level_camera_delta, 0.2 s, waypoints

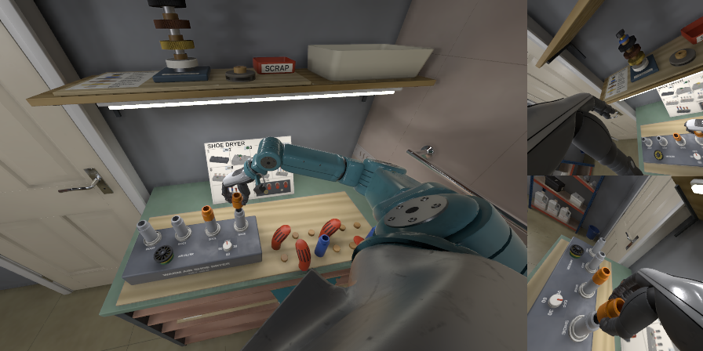R -90 444 400, -1 100 -2, -95 0 31, 29, tips 15 24 124, 21 67 125, 4 68 125. L -192 -53 247, 0 100 0, 67 0 -74, 96, tips 15 12 123, 21 -106 124, 4 -106 125. Base. Camera 678, 0 64 77, 100 0 0

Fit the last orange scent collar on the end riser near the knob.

R500517498498500500485t503530490i499482494m501488496 B500500500
